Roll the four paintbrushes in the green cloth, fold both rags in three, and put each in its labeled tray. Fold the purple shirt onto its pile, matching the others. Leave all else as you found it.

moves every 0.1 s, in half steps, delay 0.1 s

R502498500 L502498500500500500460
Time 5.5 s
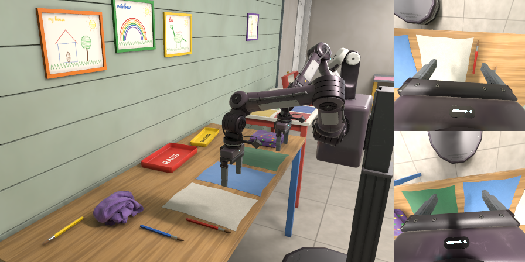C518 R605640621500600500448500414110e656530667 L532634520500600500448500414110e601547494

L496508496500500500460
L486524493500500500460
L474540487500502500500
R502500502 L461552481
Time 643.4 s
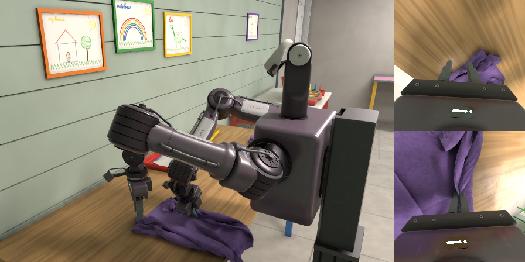C518 R499674523525587542545450574003e521565532 L452647481500600499468500595036e467551413

hold
R504498500
hold
hold
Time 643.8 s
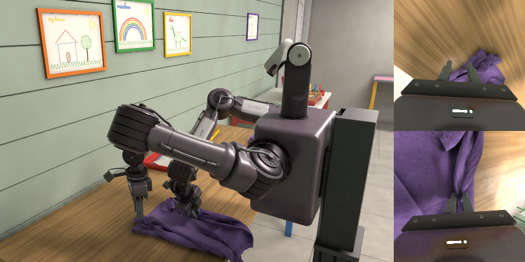C518 R499674522526587543545450574014e521565532 L452647481500600499468500595036e467551413

hold
R500498496498500502500
R496498492494500502500
R494498488492500504500
R493498484490500506500
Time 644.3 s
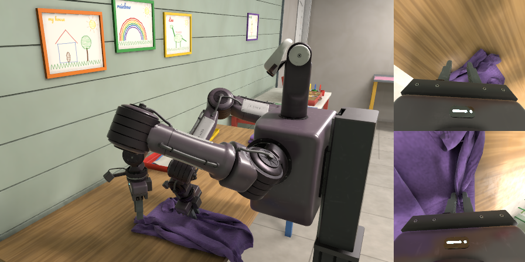C518 R499674522525588541545452575014e522565533 L452647481500600499468500595036e467551413

R493496484490500506500
R493496486490500506500
R496496488490500506500
R498496492490500506500
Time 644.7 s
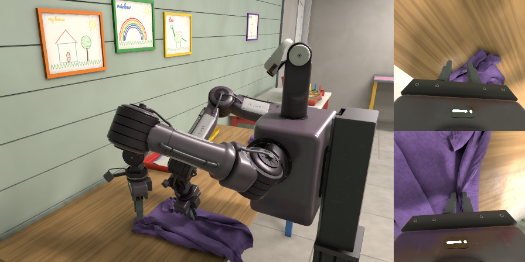C518 R496673518521592534547460578014e523564536 L452647481500600499468500595036e467551413

R498496492490500506500
R498496492490500506500
R498496494490500506500
R498496494490500506500
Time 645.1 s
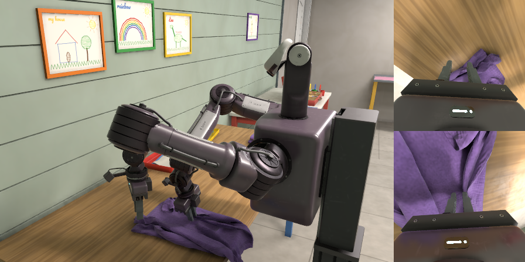C518 R495672516517595528549468581014e524562541 L452647481500600499468500595036e467551413

R498492494490500506500
R498488494490500506500
R498480496490500506500
R498474498490500506500
